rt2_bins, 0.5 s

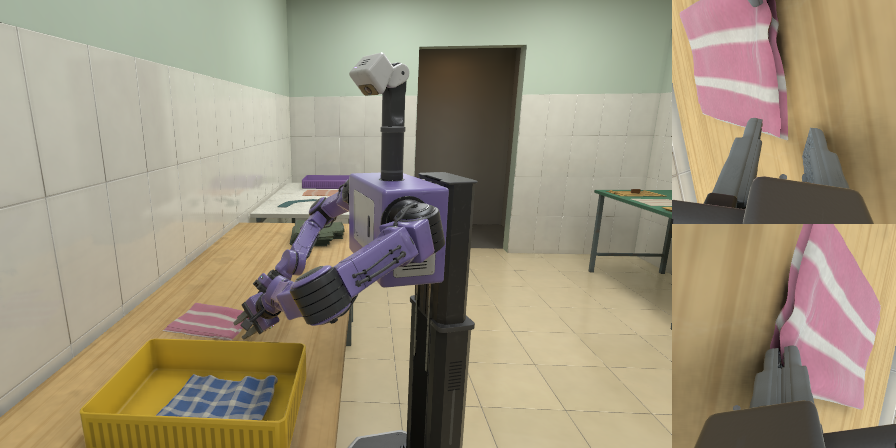R 449 -180 19, 71 20 -68, 65 19 74, 3. L 467 -41 39, 50 -54 -67, -46 49 -74, 35. Base. Camera 443 1107 616, -20 -95 -24, -98 21 -1

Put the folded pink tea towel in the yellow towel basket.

0 129 128 138 128 130 126 255 128 128 128 128 128 128 159 128 128 128
